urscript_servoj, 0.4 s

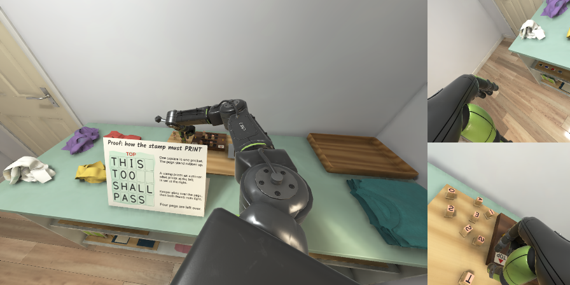R joints 84 60 -104 68 55 -73 98, 532 -566 87, 0 0 -100, 22 -98 0, 11, tips 15 28 124, 16 65 126, 7 44 74, -9 40 66, -22 39 60. L joints 90 52 -56 101 69 -97 41, 525 267 374, 0 0 -100, -100 0 0, 96, tips 15 12 123, 21 -106 124, 4 -106 125, -13 -107 122, -28 -104 102. Torso joints 459. Base. Head -60 40. Camera 66 -75 617, 38 -66 -65, -87 -50 0
servoj([1.4720, 1.0485, -1.8111, 1.1921, 0.9663, -1.2687, 1.7078]) # right
rq_move(227) # right
set_thumb([0.015, 0.028, 0.124]) # right
set_index([0.016, 0.065, 0.126]) # right
set_middle([0.007, 0.044, 0.074]) # right
set_ring([-0.009, 0.040, 0.066]) # right
set_little([-0.022, 0.039, 0.060]) # right
servoj([1.5671, 0.9092, -0.9753, 1.7572, 1.2054, -1.6896, 0.7086]) # left
rq_move(0) # left
set_thumb([0.015, 0.012, 0.123]) # left
set_index([0.021, -0.106, 0.124]) # left
set_middle([0.004, -0.106, 0.125]) # left
set_ring([-0.013, -0.107, 0.122]) # left
set_little([-0.028, -0.104, 0.102]) # left
set_torso([0.459])
set_base([0.000, 0.000, 0.0000])
set_head([-1.0521, 0.7014])

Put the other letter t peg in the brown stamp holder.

servoj([1.4343, 0.9850, -1.7960, 1.2274, 0.9466, -1.3342, 1.8258]) # right
rq_move(228) # right
set_index([0.016, 0.064, 0.126]) # right
set_middle([0.007, 0.043, 0.073]) # right
servoj([1.5675, 0.9098, -0.9748, 1.7589, 1.2060, -1.6904, 0.7097]) # left
set_base([0.000, 0.000, 0.0003])
set_head([-1.0497, 0.7004])
